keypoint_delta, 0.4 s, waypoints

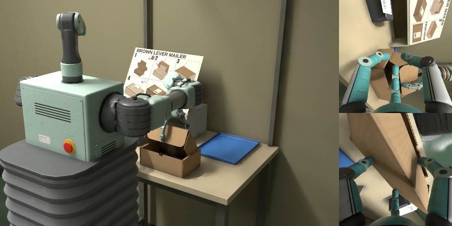R 15 710 1736, -5 100 -8, -100 -5 7, 109, tips 0 -62 146, 53 31 146, -56 31 146. L -162 720 1732, 54 20 82, -22 -90 37, 29, tips 0 22 146, 19 -12 147, -20 -12 147. Base. Camera 1703, 0 33 94, 100 -1 0

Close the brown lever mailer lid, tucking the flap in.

R482515465517486542546513546t500501500i498499500m505500501 L476488579480532507464533504t500500500i500500500m500500500 B500500500
